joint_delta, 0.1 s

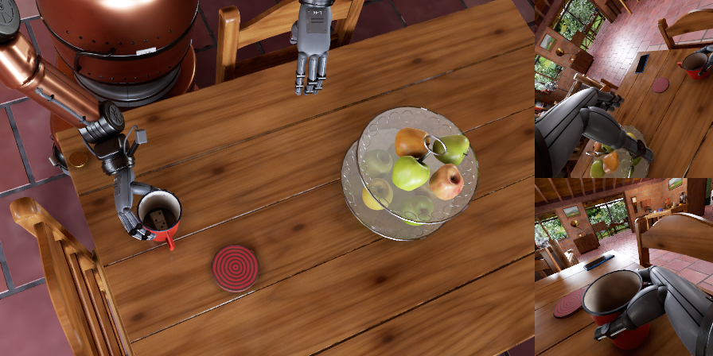R joints 4 78 13 97 -8 -58 41, 594 63 851, 45 79 -41, 87 -49 0, 75, tips 12 -10 103, 18 77 105, 3 78 106, -11 76 102. L joints 7 -3 -6 118 -19 25 -5, 432 304 1142, 0 0 -100, -100 0 0, 81, tips 13 10 103, 18 -89 104, 3 -89 105, -11 -90 102. Torso joints 149. Camera 958 55 1976, -35 19 -92, 12 98 16

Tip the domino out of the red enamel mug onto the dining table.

R500499500500500500500485t501533503i500478498m500493499r500496500
